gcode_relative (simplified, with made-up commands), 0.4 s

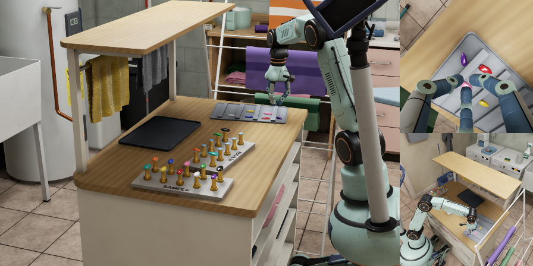R 314 -371 920, 0 0 -100, 95 31 0, 11, tips 0 -14 147, 12 7 147, -12 6 146. Base. Camera -60 1735 1600, 29 -89 -36, -95 -31 0

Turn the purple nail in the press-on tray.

G91 G1 X-15.4 Y0.5 Z-16.4 A-0.1 B-0.2 C25.1 S11.0
